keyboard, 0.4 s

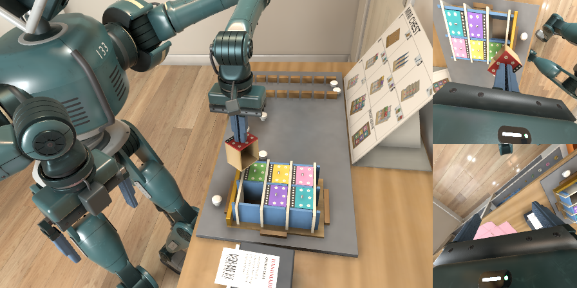R -236 449 312, 0 100 0, 60 0 80, 110. L -4 512 572, 0 100 -6, -94 2 33, 3. Base. Camera 706, -8 68 73, 99 11 0

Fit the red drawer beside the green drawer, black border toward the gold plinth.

L> d7 f5 s59 k1 q31 x3
